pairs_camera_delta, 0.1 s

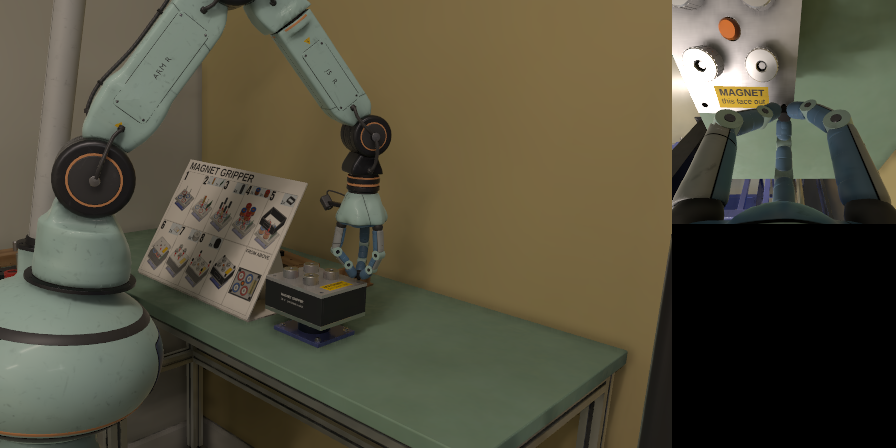R 43 86 1209, -4 97 22, 95 -3 30, 8, tips 0 -12 146, 11 6 146, -10 6 146. Base. Camera 472, 5 -98 -22

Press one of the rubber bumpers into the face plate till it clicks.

position x=+0 y=+5 z=+1 rotation rx=+0.0 ry=+0.0 rz=-0.1 grip=-8 thumb thumb_x=+0 thumb_y=+15 thumb_z=-8 index index_x=-19 index_y=-11 index_z=-13 middle middle_x=+20 middle_y=-11 middle_z=-13 | base forward=+0 left=+0 turn_left=+0.0
